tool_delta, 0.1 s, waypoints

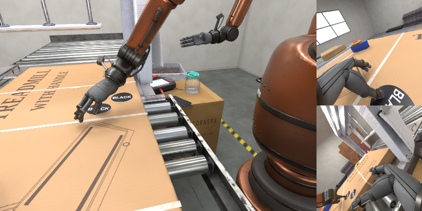R 147 123 891, -60 -2 -80, -77 26 58, 81, tips 13 -10 103, 18 89 104, 3 90 105, -11 90 102. L -208 268 477, -47 88 -1, 27 16 95, 65, tips 11 0 105, 20 -78 106, 5 -78 105, -8 -34 55. Camera 1161, -1 46 89, 100 1 0

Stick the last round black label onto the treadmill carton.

R500500500 L513480478481500500515t501511498i500490499m500489500r500500500
